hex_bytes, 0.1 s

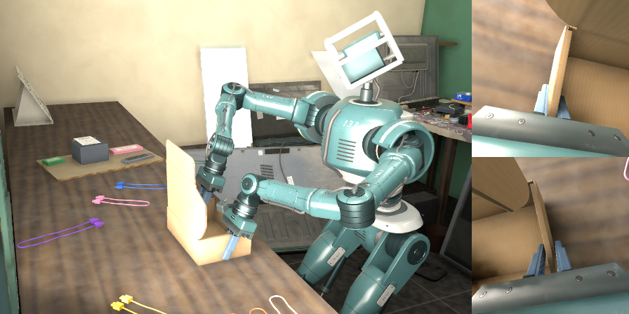R -90 661 1480, -30 94 -15, -44 0 90, 20. L -7 697 1252, -36 92 -18, -44 0 90, 10. Base. Camera 1516, 1 31 95, 100 -3 0

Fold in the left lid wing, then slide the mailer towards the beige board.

82280280A80780C7D0ED183F7FD7BA800800800CC6800800800
